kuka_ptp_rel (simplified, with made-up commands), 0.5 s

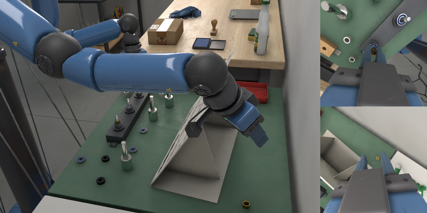R joints 10 50 48 27 -76 -53, 785 -241 237, 42 37 -83, 66 -75 0, 40. L joints 5 -13 120 8 -102 -61, 364 213 97, 8 -13 -99, -84 -54 0, 17. Torso joints 762. Base. Camera 744 -810 669, -23 81 -54, 97 24 -7

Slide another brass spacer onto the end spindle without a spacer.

R: PTP_REL {A1 -0.01, A2 0.06, A3 -0.15, A4 0.00, A5 0.07, A6 -0.03}
L: PTP_REL {A1 -0.14, A2 -0.31, A3 -1.93, A4 -0.07, A5 2.23, A6 -0.18}
L: GRIP(0.0)
